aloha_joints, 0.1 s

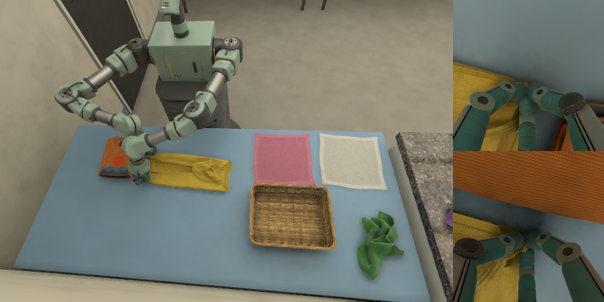R joints 92 42 -104 120 -124 94 65, 422 -179 816, 1 0 -100, -97 26 -1, 4, tips 0 -14 145, 6 0 147, -8 2 146. L joints 89 -13 -102 56 -113 79 3, 563 -179 819, 17 -17 -97, 68 -69 24, 0, tips 0 6 148, 8 -6 148, -2 -3 144. Torso joints 285. Base. Camera 968 315 1835, -49 -10 -87, -8 99 -7
[1.552, -0.224, -1.781, 0.978, -1.970, 1.374, 0.052, 0.00, 0.000, 0.006, 0.148, 0.008, -0.006, 0.148, -0.002, -0.003, 0.144, 1.601, 0.730, -1.807, 2.089, -2.160, 1.637, 1.136, 0.02, 0.000, -0.014, 0.145, 0.006, 0.000, 0.147, -0.008, 0.002, 0.146, 0.285, 0.000, 0.000, 0.000]

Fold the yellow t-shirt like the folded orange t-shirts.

[1.552, -0.224, -1.780, 0.977, -1.967, 1.375, 0.049, 0.34, 0.000, -0.028, 0.121, -0.031, 0.018, 0.108, 0.029, 0.017, 0.111, 1.602, 0.729, -1.808, 2.088, -2.155, 1.640, 1.133, 0.29, 0.000, 0.014, 0.126, -0.033, -0.019, 0.107, 0.029, -0.017, 0.109, 0.285, 0.000, 0.000, 0.000]
